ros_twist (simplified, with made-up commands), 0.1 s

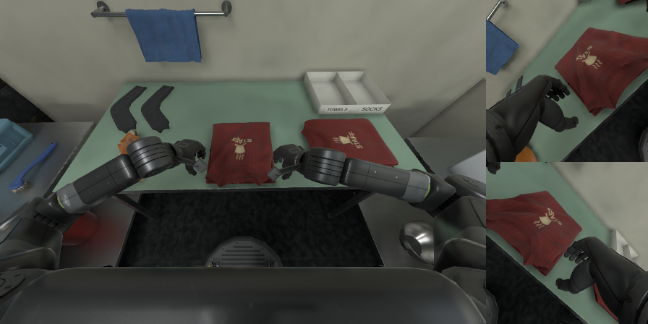R 373 -132 98, 6 0 -100, 97 23 6, 51, tips 15 14 125, 21 80 125, 4 80 125, -13 80 122, -28 82 110. L 386 157 105, 4 0 -100, -97 24 -4, 52, tips 15 -13 125, 21 -80 125, 4 -81 126, -13 -81 122, -28 -83 109. Base. Head 0 54. Camera 81 0 578, 55 0 -83, 0 -100 0

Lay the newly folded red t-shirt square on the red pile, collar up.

right_twist: {linear: {x: 0.104, y: -0.032, z: 0.037}, angular: {x: 0.00, y: 0.11, z: 0.00}}
right_gripper: {position: 0.055}
right_thumb: {thumb_x: -0.001, thumb_y: -0.015, thumb_z: 0.000}
right_index: {index_x: 0.000, index_y: 0.010, index_z: 0.000}
right_middle: {middle_x: 0.000, middle_y: 0.012, middle_z: 0.000}
right_ring: {ring_x: 0.000, ring_y: 0.010, ring_z: 0.000}
right_little: {little_x: -0.001, little_y: 0.013, little_z: 0.000}
left_twist: {linear: {x: 0.099, y: 0.026, z: 0.031}, angular: {x: 0.00, y: 0.11, z: 0.00}}
left_gripper: {position: 0.056}
left_thumb: {thumb_x: -0.002, thumb_y: 0.014, thumb_z: 0.000}
left_index: {index_x: 0.000, index_y: -0.016, index_z: 0.000}
left_middle: {middle_x: 0.000, middle_y: 0.000, middle_z: 0.000}
left_ring: {ring_x: 0.000, ring_y: -0.016, ring_z: 0.000}
left_little: {little_x: 0.000, little_y: 0.000, little_z: 0.000}
cmd_vel: {linear: {x: 0.000, y: 0.000}, angular: {z: 0.00}}
head: {pan: 0.00, tilt: 0.00}
